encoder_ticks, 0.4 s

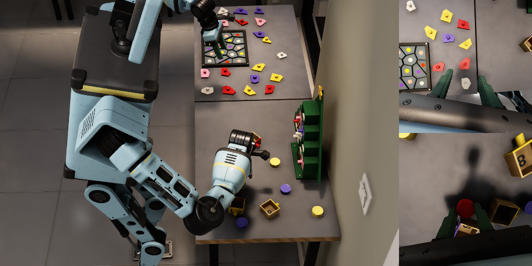R joints 66 32 -75 108 57 -93 56, 391 -119 47, 0 0 -100, 26 -96 0, 36. L joints 111 96 -104 135 76 -68 26, 347 398 202, 33 -9 -94, -25 -97 0, 51. Torso joints 491. Base. Camera 283 -1342 1639, -1 67 -74, 100 -1 -3
2796,2407,1196,3275,2701,988,2680,36,3316,3141,861,3581,2912,1280,2347,51,491,0,0,2048

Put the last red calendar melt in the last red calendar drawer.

2855,2302,1185,3211,2731,954,2644,34,3316,3142,862,3581,2913,1280,2345,51,490,0,0,2048
